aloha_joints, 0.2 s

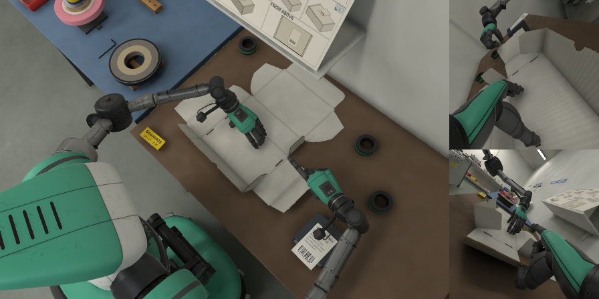R joints 49 45 -36 74 119 -69 -79, 562 -186 66, 12 48 -87, 17 85 50, 57, tips 16 20 107, 26 141 100, 6 44 74, -10 40 66, -21 39 60. L joints 68 33 -64 75 94 -67 -58, 557 80 15, 2 -2 -100, -5 100 -2, 96, tips 15 12 123, 21 -106 124, 4 -106 125, -13 -107 122, -28 -104 102. Torso joints 221. Base. Camera 235 -327 1183, 19 33 -92, 71 -70 -11
[1.189, 0.579, -1.117, 1.310, 1.647, -1.173, -1.004, 1.00, 0.015, 0.012, 0.123, 0.021, -0.106, 0.124, 0.004, -0.106, 0.125, -0.013, -0.107, 0.122, -0.028, -0.104, 0.102, 0.847, 0.787, -0.626, 1.293, 2.075, -1.207, -1.374, 0.59, 0.016, 0.020, 0.107, 0.026, 0.141, 0.100, 0.006, 0.044, 0.074, -0.010, 0.040, 0.066, -0.021, 0.039, 0.060, 0.221, 0.000, 0.000, 0.000]

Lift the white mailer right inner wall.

[1.196, 0.561, -1.143, 1.287, 1.619, -1.184, -0.990, 1.00, 0.015, 0.011, 0.123, 0.021, -0.106, 0.124, 0.003, -0.107, 0.127, -0.013, -0.107, 0.122, -0.028, -0.104, 0.102, 0.894, 0.777, -0.657, 1.350, 2.021, -1.180, -1.270, 0.59, 0.016, 0.021, 0.107, 0.026, 0.141, 0.100, 0.007, 0.044, 0.074, -0.010, 0.040, 0.066, -0.021, 0.039, 0.059, 0.221, 0.000, 0.000, 0.000]
